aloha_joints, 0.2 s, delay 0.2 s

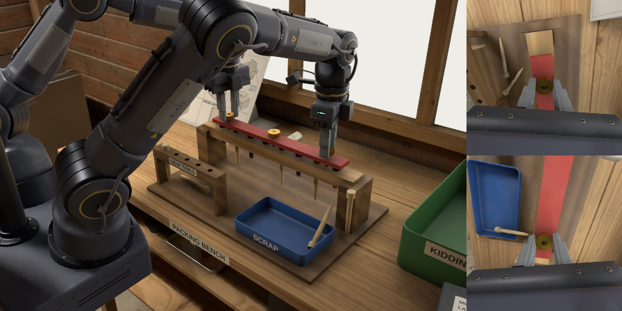R joints 21 31 11 76 -27 71 -108, 523 -374 1019, 0 0 -100, 97 25 0, 27. L joints -42 56 -16 62 -4 73 111, 523 -75 1019, 0 0 -100, 98 -20 0, 27. Torso joints 540. Base. Camera -239 -841 1492, 62 62 -48, 69 -72 -4
[-0.735, 0.981, -0.285, 1.085, -0.063, 1.278, 1.942, 0.24, 0.359, 0.542, 0.195, 1.321, -0.466, 1.245, -1.879, 0.24, 0.540, 0.000, 0.000, 0.000]

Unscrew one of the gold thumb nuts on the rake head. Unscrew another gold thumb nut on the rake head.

[-0.811, 1.004, -0.441, 1.087, 0.069, 1.278, 2.571, 0.35, 0.439, 0.556, 0.319, 1.313, -0.534, 1.271, -2.533, 0.35, 0.540, 0.000, 0.000, 0.000]
